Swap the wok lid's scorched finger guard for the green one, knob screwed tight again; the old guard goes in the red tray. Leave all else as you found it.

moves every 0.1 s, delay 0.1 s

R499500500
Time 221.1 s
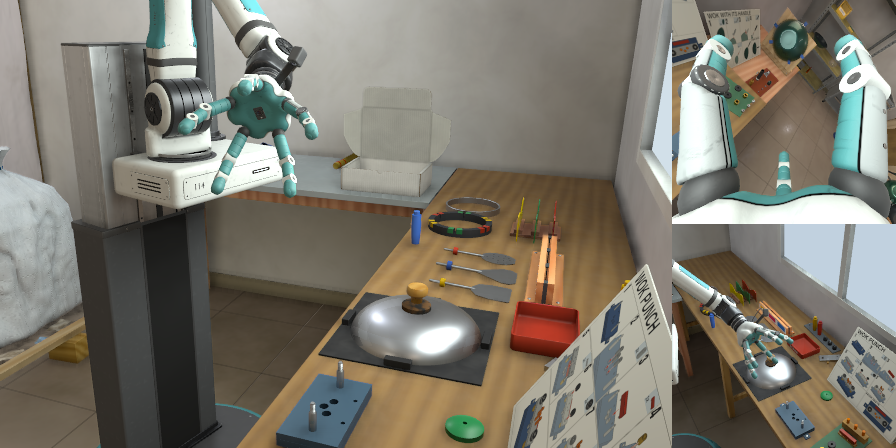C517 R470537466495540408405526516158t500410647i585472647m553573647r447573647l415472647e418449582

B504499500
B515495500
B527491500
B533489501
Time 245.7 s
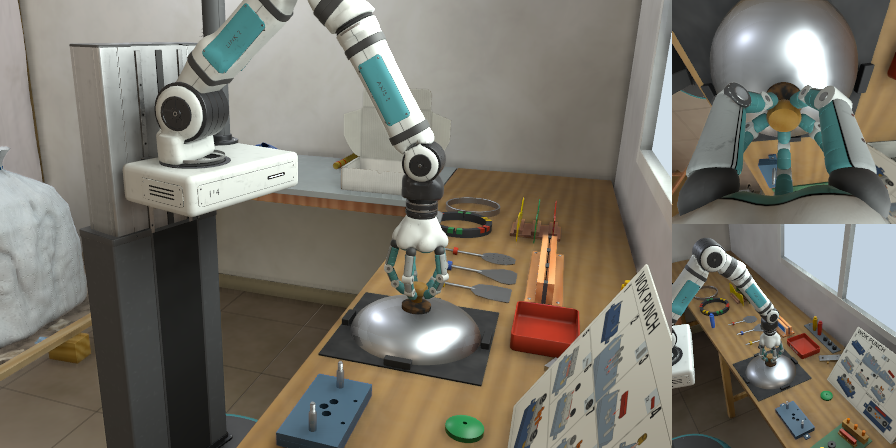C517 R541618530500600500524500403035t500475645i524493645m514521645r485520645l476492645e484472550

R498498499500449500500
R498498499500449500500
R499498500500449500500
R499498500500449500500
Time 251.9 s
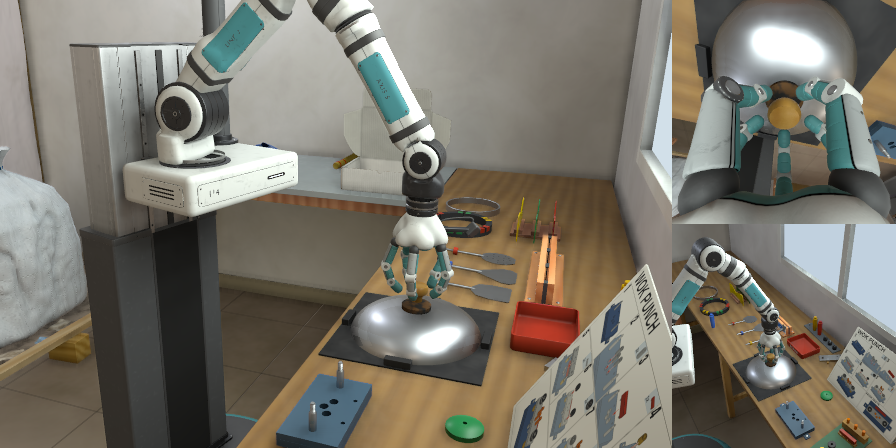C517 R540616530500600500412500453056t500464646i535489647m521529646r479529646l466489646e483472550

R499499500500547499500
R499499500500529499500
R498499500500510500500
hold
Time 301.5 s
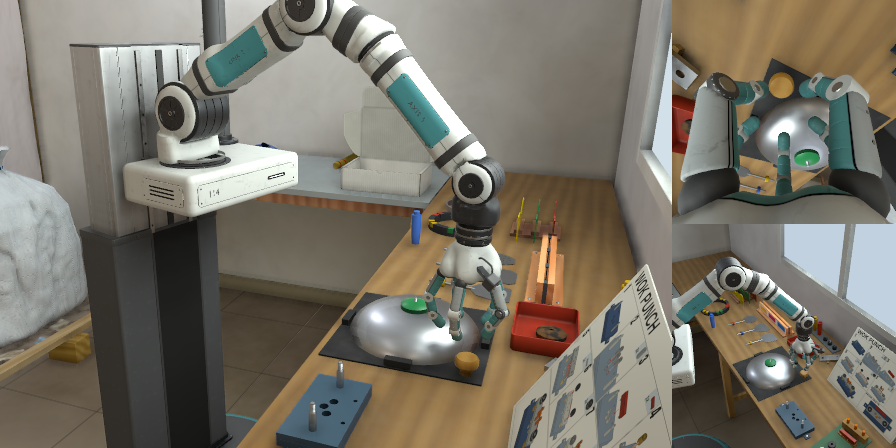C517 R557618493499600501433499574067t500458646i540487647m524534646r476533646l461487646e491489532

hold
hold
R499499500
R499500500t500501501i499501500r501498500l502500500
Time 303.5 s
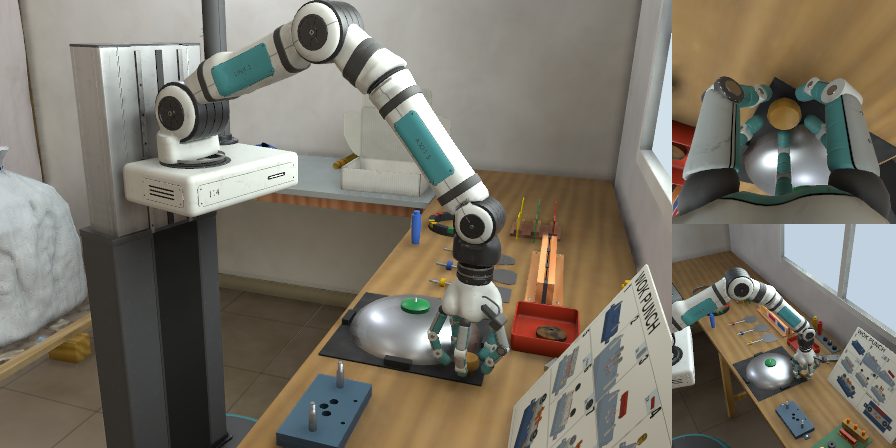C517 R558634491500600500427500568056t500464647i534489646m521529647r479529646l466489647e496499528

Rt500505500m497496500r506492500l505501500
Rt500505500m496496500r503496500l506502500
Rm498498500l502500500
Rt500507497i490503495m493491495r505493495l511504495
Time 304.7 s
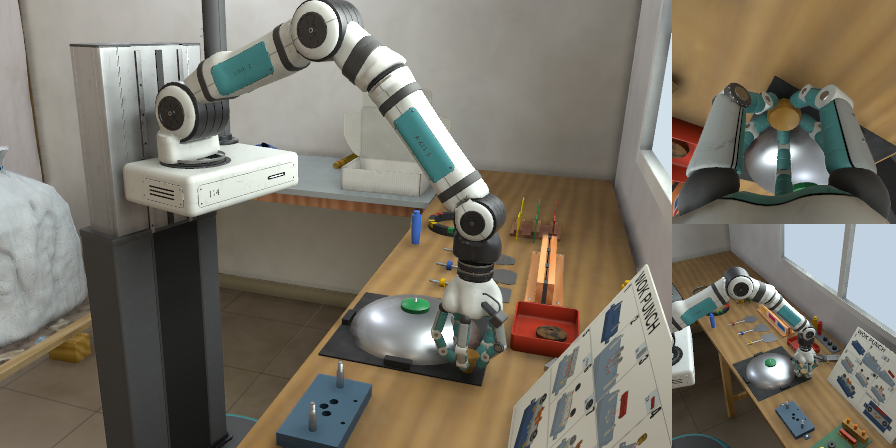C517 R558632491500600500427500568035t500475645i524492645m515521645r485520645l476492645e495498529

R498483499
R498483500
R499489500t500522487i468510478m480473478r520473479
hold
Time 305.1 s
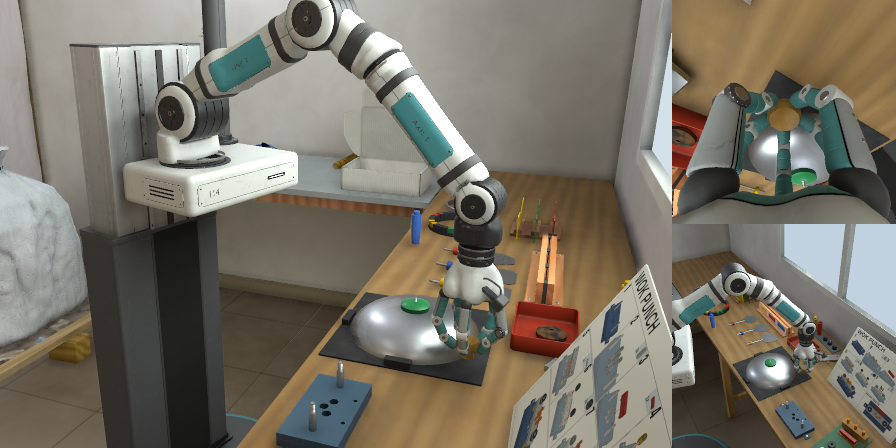C517 R558625491500600500427500568035t500475645i524492645m515521645r485520645l476492645e493494530

hold
R499499500
R499497500
R499489500
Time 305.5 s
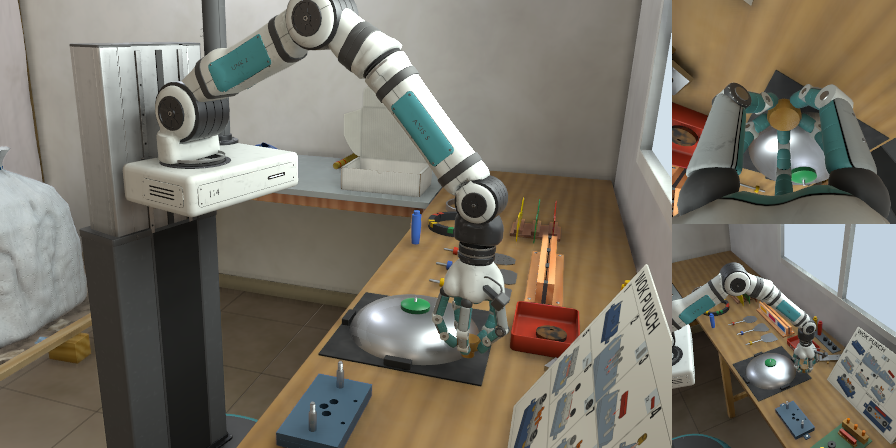C517 R558625491500600500427500568035t500475645i524492645m515521645r485520645l476492645e493493530

R498479501500499499500
R496471505
R493468511501498500500
R487474524501496500500
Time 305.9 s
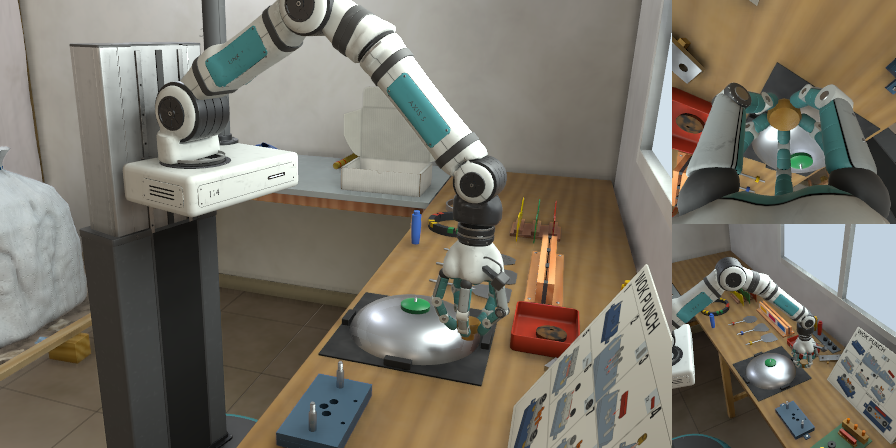C517 R557615493501600500426501567035t500475645i524492645m515521645r485520645l476492645e490488532

R482483536500494500500
R479489543500493500500
R478491544500493500500
R478492542500492501500
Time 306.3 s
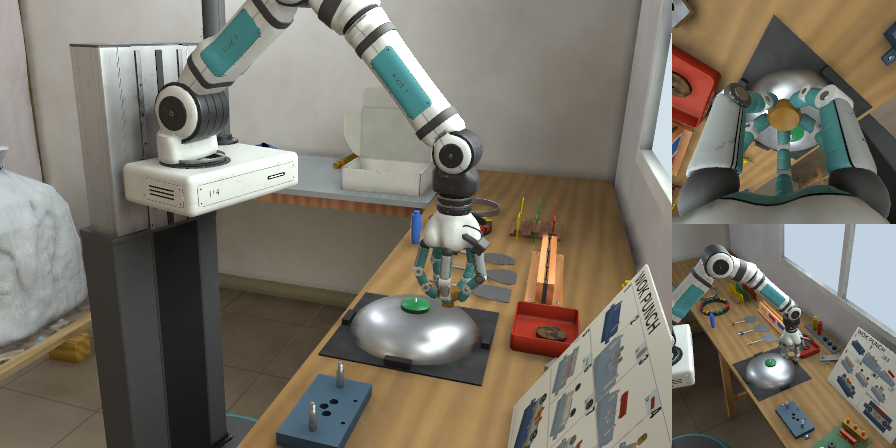C517 R550608509501600500420501560035t500475645i524492645m515521645r485520645l476492645e484476540

R479493540501492501500
R482496536501493500500
R484500530501494500500
R490509519
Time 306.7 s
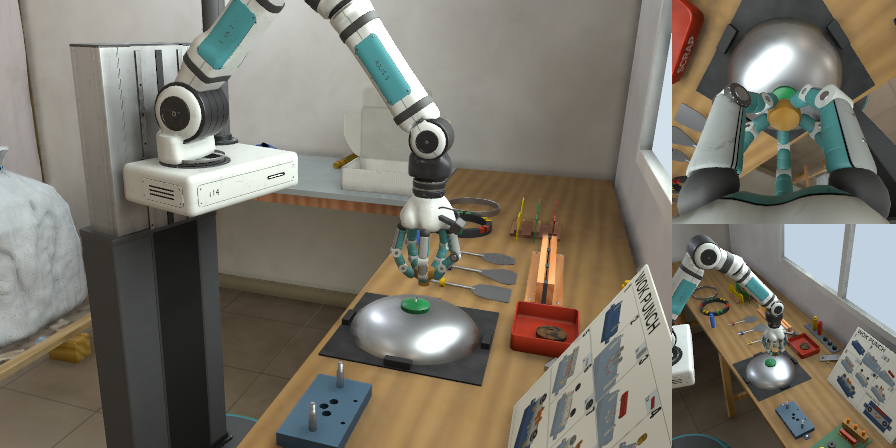C517 R542606526500600500414501551035t500475645i524492645m515521645r485520645l476492645e478468549

R495516508500498500500
R497516502500499500500
R498511500
R499505500
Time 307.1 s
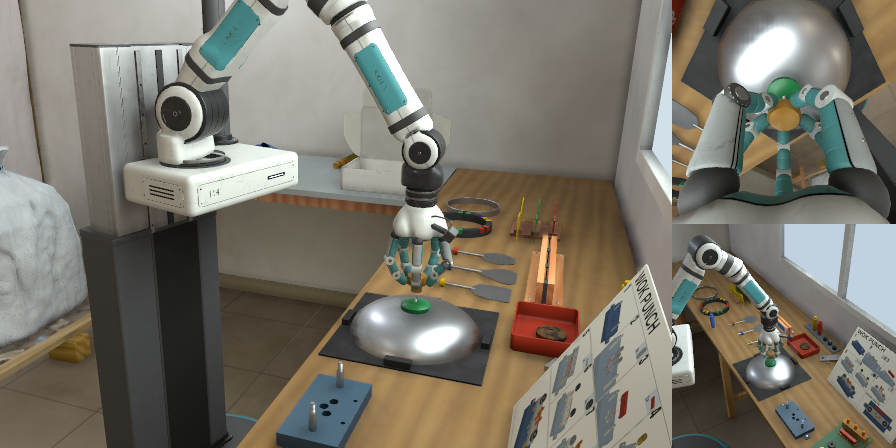C517 R540613530500600500412500548035t500475645i524492645m515521645r485520645l476492645e480469551

R499501500
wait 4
R498498499
hold
hold
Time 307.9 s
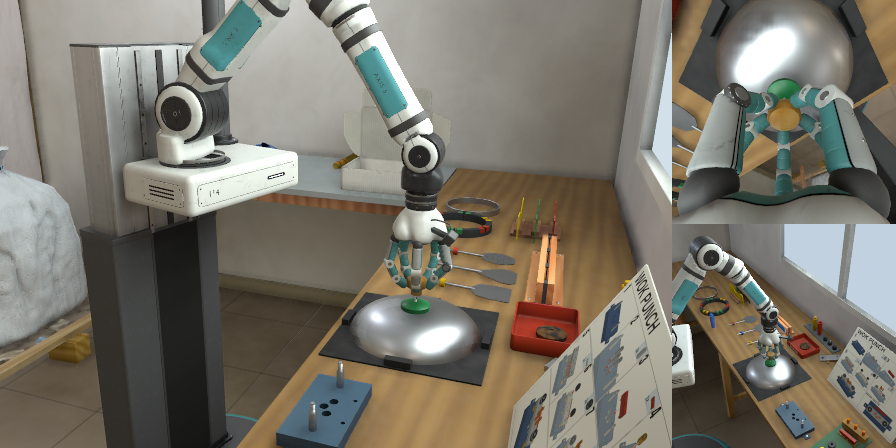C517 R540614530500600500413500549035t500475645i524492645m515521645r485520645l476492645e481470550

hold
R499500500
R500501500
R500503500i468511478m479473478r521474479l532512478
R499504500
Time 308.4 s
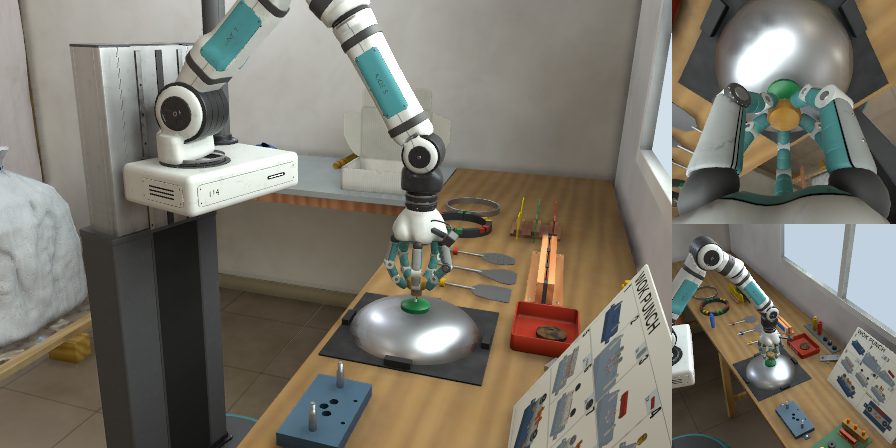C517 R540614530500600500413500549035t500475645i524492645m515521645r485520645l476492645e481470550

R498504500
R498505500
R498505500
R499505500
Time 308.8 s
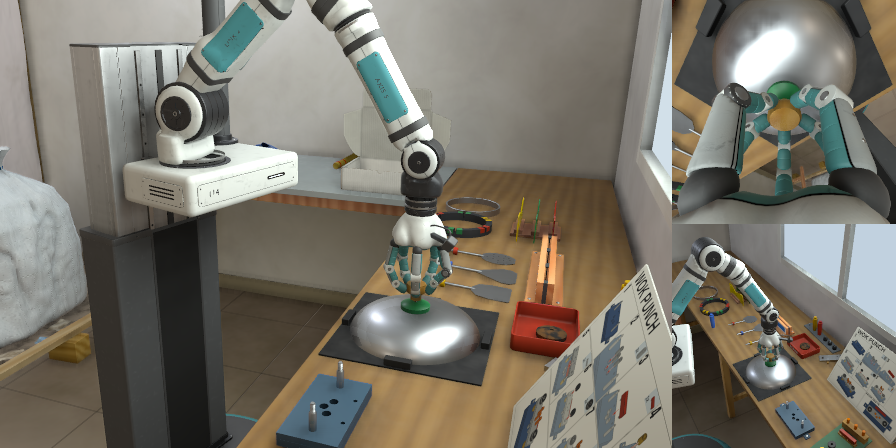C517 R540617530500600500413500549035t500475645i524492645m515521645r485521645l476493645e483471550

R499506499
R499499500t500522487m478472477r521473478l532512477
Rt500523487i467510478m480471477r520472478l533510477
hold
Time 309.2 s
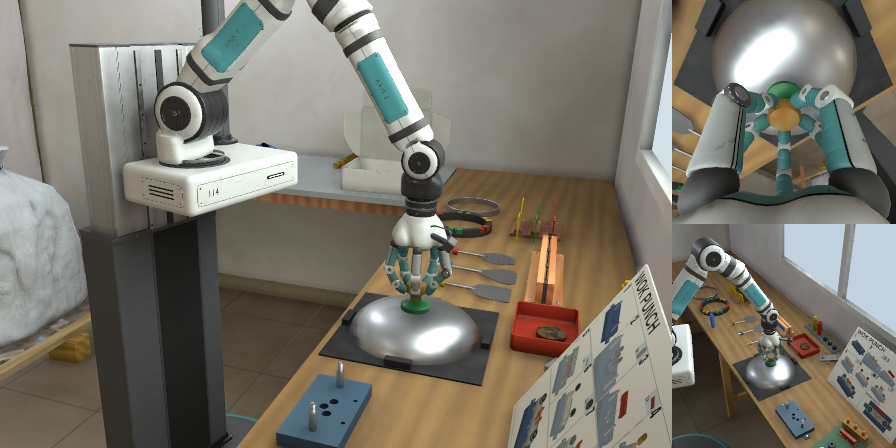C517 R540617530500600500413500548035t500475645i524492645m515521645r485521645l476493645e483472550

hold
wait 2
R499500499500504500500
R499501499500509500500
R499502499500513499500
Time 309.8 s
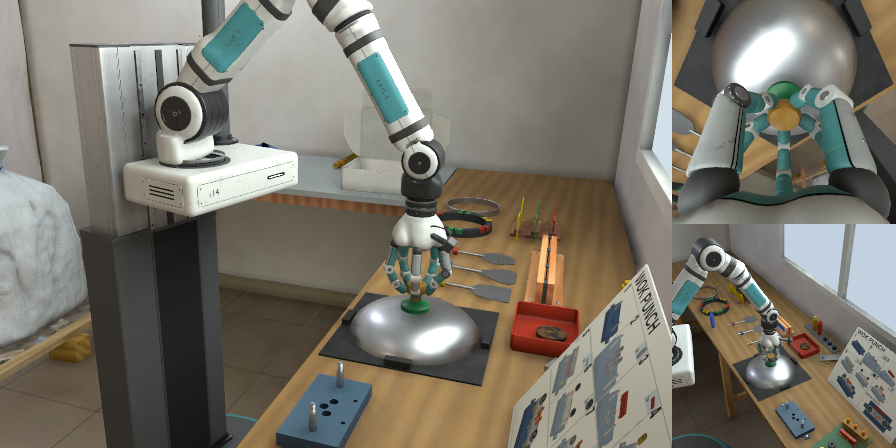C517 R540617530500600500414500551035t500475645i524492645m515521645r485520645l476493645e483472550

R499502499500518499500
R499502499500532500500
R499502500500545500500i468511478m479472477r520473478
R499502500500550500500
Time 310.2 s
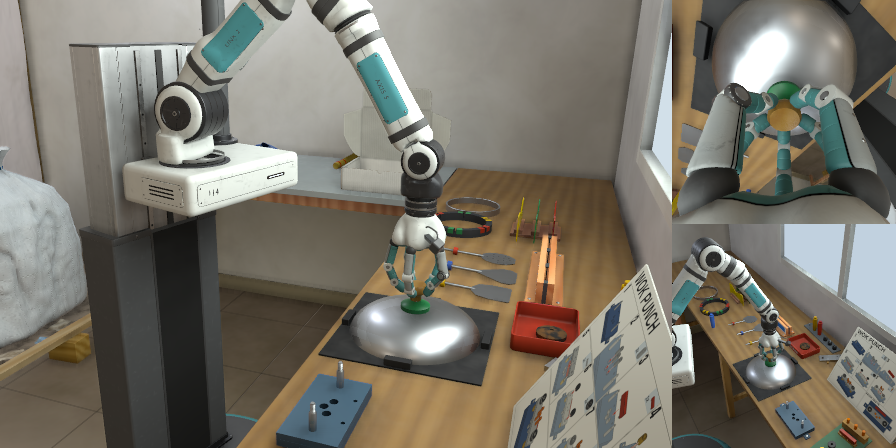C517 R540617530500600500434500575035t500475645i524492645m515521645r485521645l476493645e483472550

R499502500500551500500
R499502500500552500500
R499502500500552499500
R499502500500551500500
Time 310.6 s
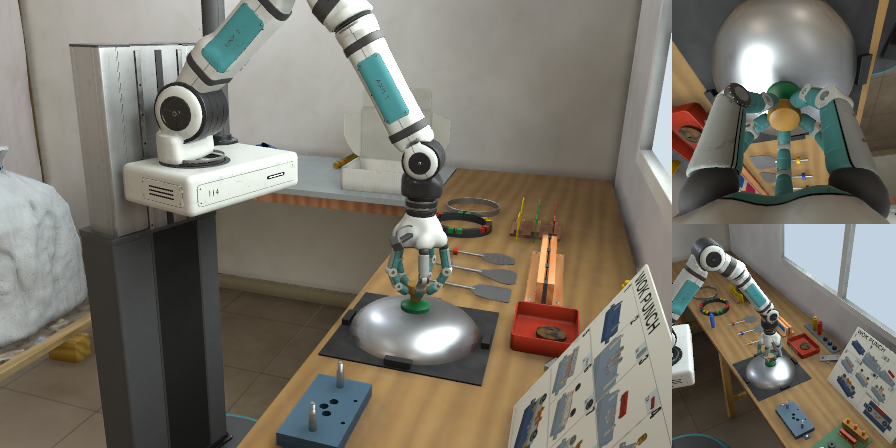C517 R540617530500600500505500600035t500475645i524492645m515521645r485520645l477492645e483472550

R499502500500551500500
R499502500499552500500
R499502500499552500500
R499502500500551500500
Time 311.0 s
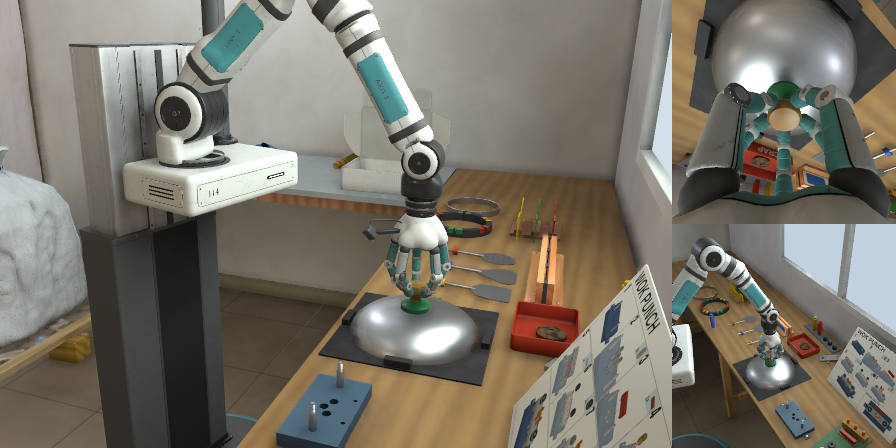C517 R540617530500600500574500568034t500475645i524492645m515521645r485520645l476492645e483472550

R499502500500551500500
R499502500500551500500
R499502500500551499500
R499502500500552500500
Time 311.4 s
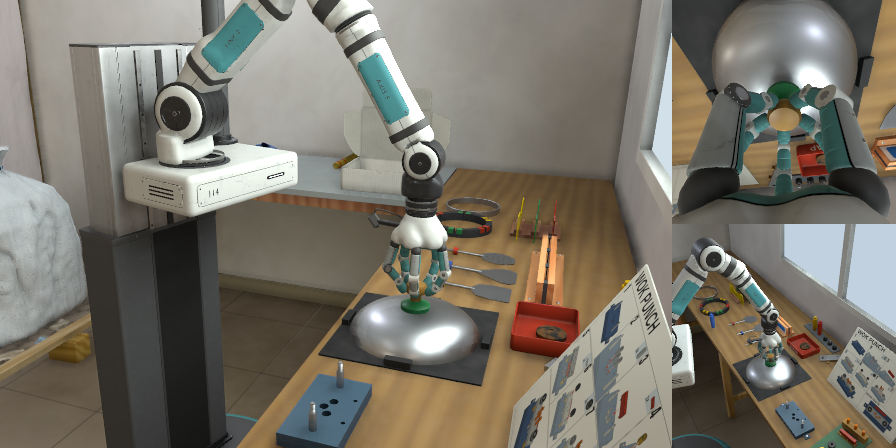C517 R540617530499600500600501497034t500475645i524492645m515521645r485520645l476492645e483472550

R499502500500552500500
R499502500500551500500
R499502500500551500500
R500502500500552500500
